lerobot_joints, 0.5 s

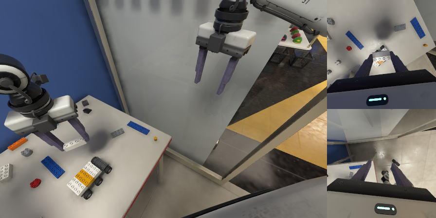R joints 105 51 -83 99 -77 106 -69, 450 -260 308, 0 0 -100, -87 -50 0, 76. L joints 110 48 -113 111 -80 78 -107, 430 215 178, 0 0 -100, 23 -97 0, 63. Torso joints 398. Base. Head -15 47. Camera 147 -21 566, 66 -18 -73, -26 -97 0
{"right_j1.pos": 105.0, "right_j2.pos": 50.9, "right_j3.pos": -83.5, "right_j4.pos": 99.3, "right_j5.pos": -77.4, "right_j6.pos": 106.2, "right_j7.pos": -69.2, "right_grip.pos": 59, "left_j1.pos": 110.3, "left_j2.pos": 47.7, "left_j3.pos": -112.6, "left_j4.pos": 110.7, "left_j5.pos": -79.9, "left_j6.pos": 78.5, "left_j7.pos": -107.2, "left_grip.pos": 49, "t1.pos": 397.7, "forward.pos": 0.0, "left.pos": 0.0, "turn_left.pos": 0.0, "pan.pos": -15.0, "tilt.pos": 47.0}

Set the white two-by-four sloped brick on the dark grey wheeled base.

{"right_j1.pos": 105.1, "right_j2.pos": 50.9, "right_j3.pos": -83.4, "right_j4.pos": 99.3, "right_j5.pos": -77.3, "right_j6.pos": 106.3, "right_j7.pos": -69.2, "right_grip.pos": 59, "left_j1.pos": 104.8, "left_j2.pos": 44.2, "left_j3.pos": -114.0, "left_j4.pos": 114.7, "left_j5.pos": -85.7, "left_j6.pos": 73.4, "left_j7.pos": -132.5, "left_grip.pos": 42, "t1.pos": 396.8, "forward.pos": 0.0, "left.pos": 0.0, "turn_left.pos": 0.0, "pan.pos": -14.9, "tilt.pos": 47.0}
